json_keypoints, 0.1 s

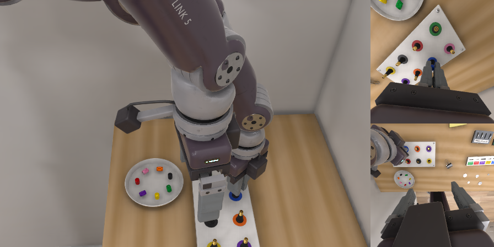R 414 -10 258, 0 0 -100, 0 -100 0, 94. L 531 101 54, 1 0 -100, 87 49 1, 9. Camera 318 -321 718, 16 67 -72, 97 -23 0
{"right": {"points": [413.9, -10.2, 378.1, 413.7, 46.7, 258.0, 413.6, -67.3, 258.1]}, "left": {"points": [530.0, 100.8, 174.0, 543.5, 108.5, 54.1, 518.1, 94.1, 53.8]}}

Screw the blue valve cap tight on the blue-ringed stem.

{"right": {"points": [413.9, -9.5, 378.0, 413.8, 47.5, 258.0, 413.8, -66.5, 258.1]}, "left": {"points": [530.4, 100.7, 173.0, 538.9, 105.4, 52.9, 520.7, 96.4, 53.0]}}
